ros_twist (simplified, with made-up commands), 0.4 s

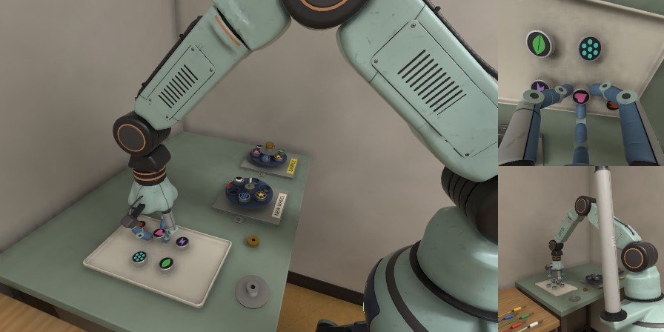R 519 149 23, 1 0 -100, 99 -16 1, 31, tips 0 -23 146, 20 12 147, -20 12 146. Base. Camera 171 424 456, 38 -77 -51, -88 -47 7

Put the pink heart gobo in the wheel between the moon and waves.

twist: {linear: {x: 0.000, y: 0.000, z: 0.002}, angular: {x: 0.00, y: 0.00, z: 0.01}}
gripper: {position: 0.010}
thumb: {thumb_x: 0.000, thumb_y: 0.018, thumb_z: -0.007}
index: {index_x: -0.023, index_y: -0.015, index_z: -0.011}
middle: {middle_x: 0.023, middle_y: -0.014, middle_z: -0.011}
cmd_vel: {linear: {x: 0.000, y: 0.000}, angular: {z: 0.000}}
